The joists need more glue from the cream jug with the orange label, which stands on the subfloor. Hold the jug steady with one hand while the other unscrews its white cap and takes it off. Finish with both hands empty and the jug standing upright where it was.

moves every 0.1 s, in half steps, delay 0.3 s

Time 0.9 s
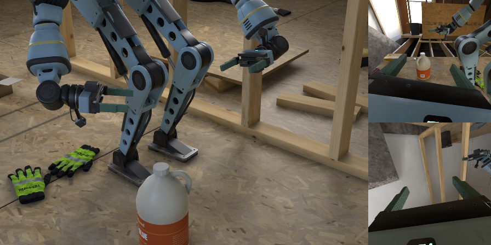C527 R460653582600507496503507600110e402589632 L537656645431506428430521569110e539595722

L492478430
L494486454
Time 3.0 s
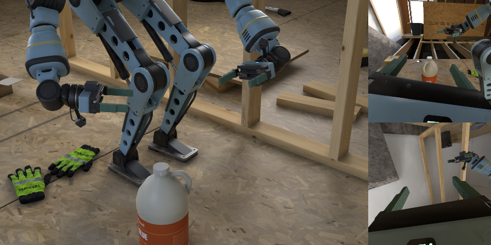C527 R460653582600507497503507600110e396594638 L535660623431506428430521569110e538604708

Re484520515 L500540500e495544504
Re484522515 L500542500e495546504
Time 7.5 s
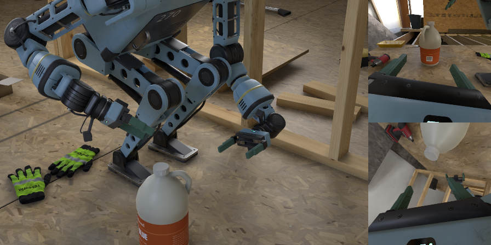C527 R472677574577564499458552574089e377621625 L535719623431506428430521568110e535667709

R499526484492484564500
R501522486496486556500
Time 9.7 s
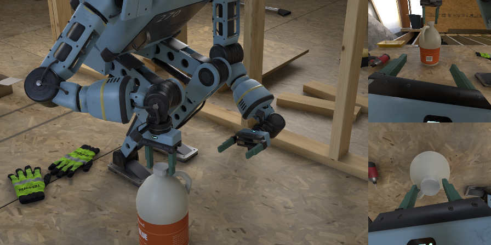C527 R480701568500600500415500552062e404642581 L535720623431506428430521568110e535667709

R500500500500500500460
R500500500500500500460
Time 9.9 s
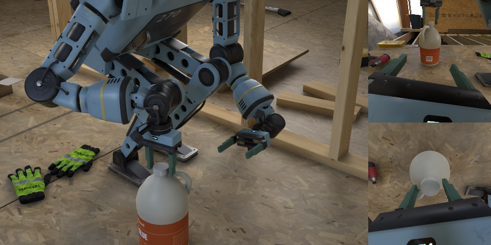C527 R480701568500600500415500552062e404642581 L535720623431506428430521568110e535667709

R500500500500500500490
R500500500500500500490
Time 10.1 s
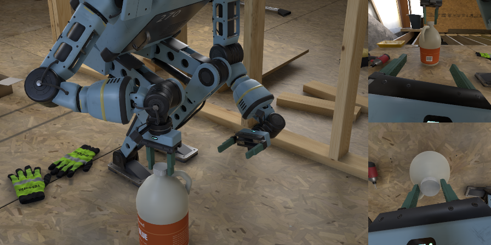C527 R480701567500600500415500552044e404642581 L535720623431506428430521568110e535667709

R500500500500500500490
hold
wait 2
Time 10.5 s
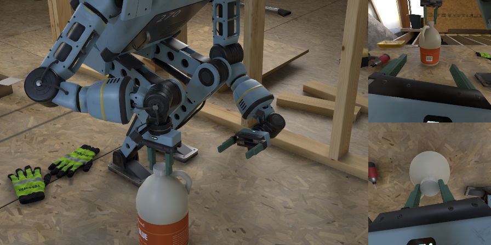C527 R480701568500600500415500552043e404642581 L535720623431506428430521568110e535667709

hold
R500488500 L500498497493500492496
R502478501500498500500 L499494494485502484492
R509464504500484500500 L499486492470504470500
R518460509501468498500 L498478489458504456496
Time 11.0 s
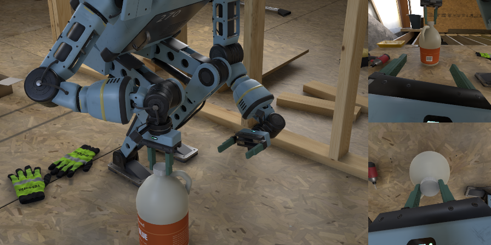C527 R480700568499600500415500552043e404642581 L535719623431506428431526568102e535667709

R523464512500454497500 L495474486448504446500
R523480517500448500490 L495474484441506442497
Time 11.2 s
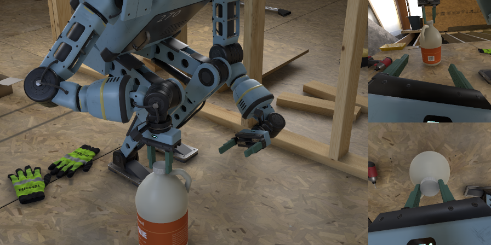C527 R480698568499600500412499548043e405641580 L535718622431506428435538566102e535667709

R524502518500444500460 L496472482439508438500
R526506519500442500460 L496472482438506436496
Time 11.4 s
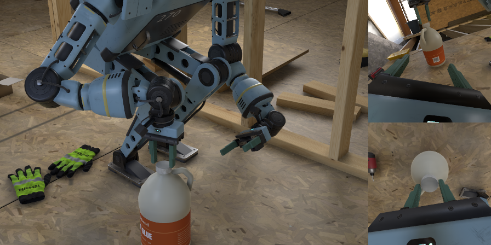C527 R483694569500600500406500533045e406640577 L535715621431507428445561557098e533667710

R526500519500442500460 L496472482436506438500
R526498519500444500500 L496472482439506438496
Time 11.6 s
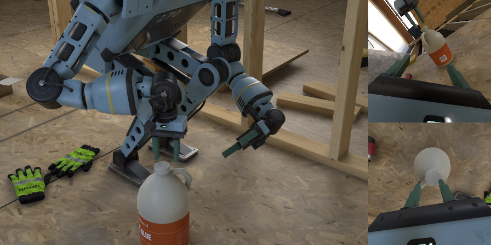C527 R485694571500600499401500513045e408640574 L534712619431507428464583542095e532667710

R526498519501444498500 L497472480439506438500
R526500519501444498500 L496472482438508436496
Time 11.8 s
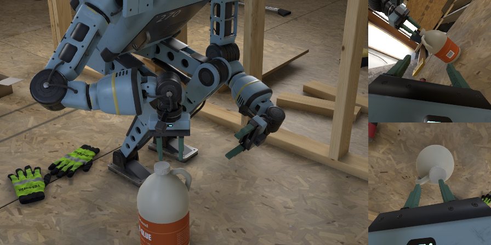C527 R488694573500600499400500490045e411640572 L534709617431506428486597521091e531667710

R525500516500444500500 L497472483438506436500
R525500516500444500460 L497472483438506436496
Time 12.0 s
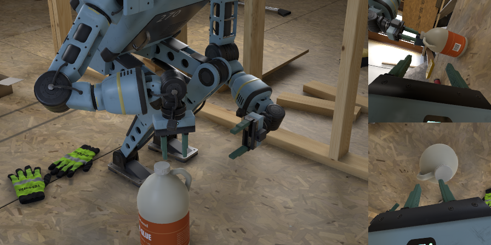C527 R491694576500600499405500470045e414641570 L533706615431506428510599499087e531667710

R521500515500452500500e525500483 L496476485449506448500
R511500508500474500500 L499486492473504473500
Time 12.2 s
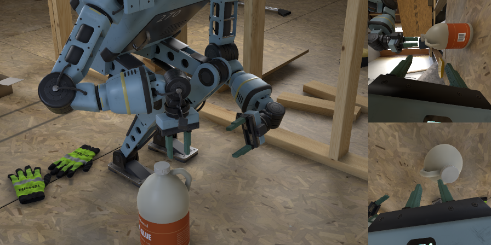C527 R494694577500600499413500450026e417641569 L533703613431506428533591476083e530667710

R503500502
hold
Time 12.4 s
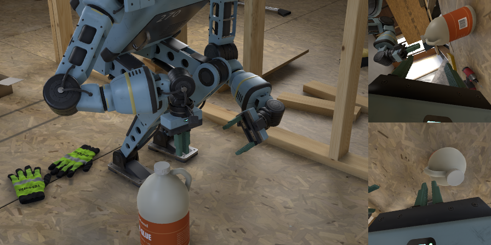C527 R496694579500600499424500435000e420642567 L533700611431507428550576459079e530667710

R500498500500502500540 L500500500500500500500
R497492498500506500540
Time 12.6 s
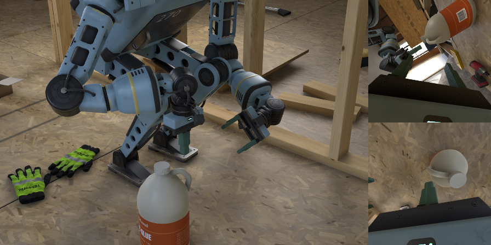C527 R496694579500600499426500432000e420641566 L532700611431506428553573456079e530667710

R494488495500514500540
R484492488500532500540
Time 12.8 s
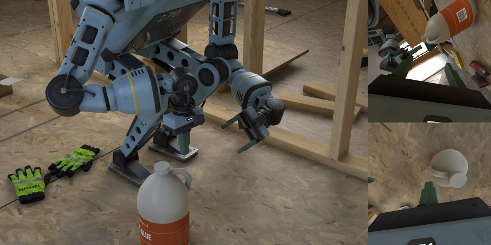C527 R496694579500600499426500433002e420641566 L532700611431506428553573456079e530667710

R476498482500552500540
R471500476500564500527
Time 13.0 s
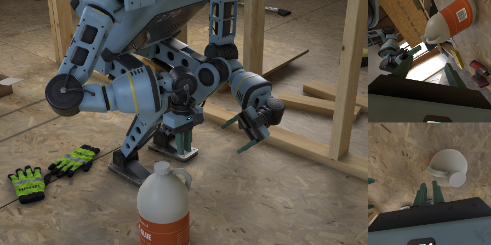C527 R496692579500600499423500436030e420641566 L532700611431506428553572456079e530667710

R467500473500570500500
R466500475500574500500
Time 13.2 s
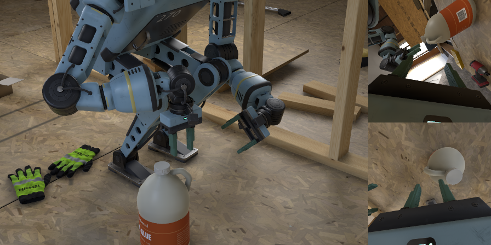C527 R493692577500600499412500452059e417640568 L532700611431506428553573456079e530667710

R468500476502572501500
R469500477502566501500e470492517
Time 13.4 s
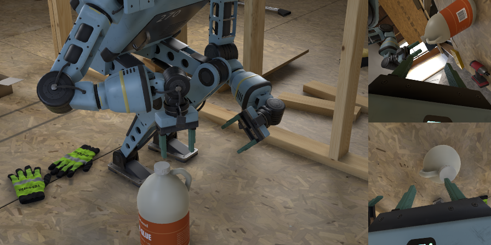C527 R490692574500600499403500476072e413640570 L532700611431506428553573456079e530667710

R473500480500558500500
R481500486500542500500
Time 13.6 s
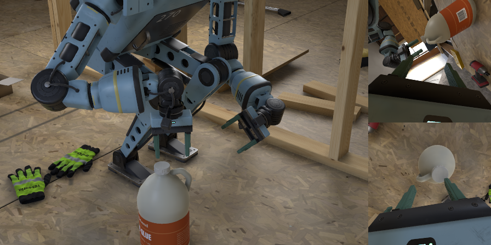C527 R486692572500600500400500503072e409639572 L532700611431506428553573456079e530667710

R489500492500524500500
R495500496499510502500
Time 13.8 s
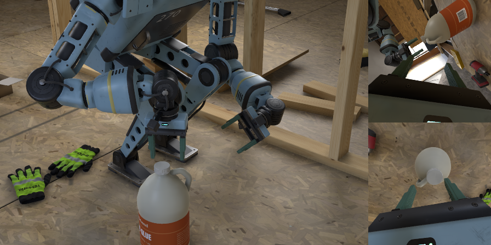C527 R483692569500600500403500525072e406638574 L532700611431506428553573456079e530667710

R498500499
R501500498500500500500
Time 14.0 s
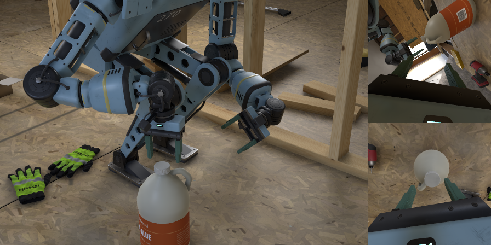C527 R482692568500600500406500535072e405638575 L532700611431506428553573456079e530667710

hold
R500502500500500500490
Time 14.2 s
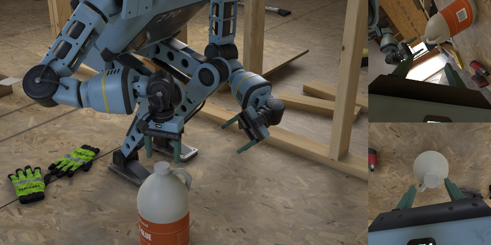C527 R482692568500600500407500536072e405638575 L532700611431506428553573456079e530667710

R496514502
R495526504
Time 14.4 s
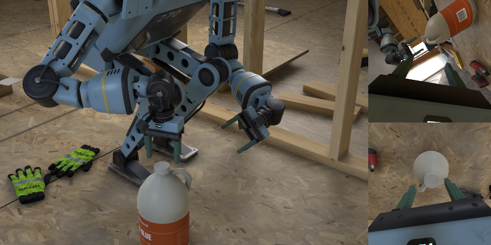C527 R482692568500600500407500536072e405638575 L532700611431506428553573456079e530667710

R495534504
R493538502
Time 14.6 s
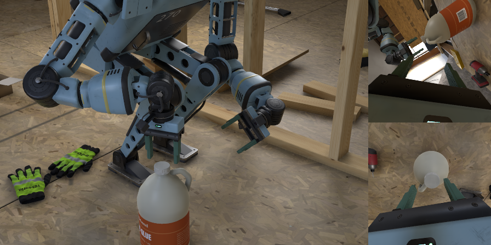C527 R482693568500600500407500536062e405639576 L532700611431506428553573456079e530667710

R496532502
R499522502
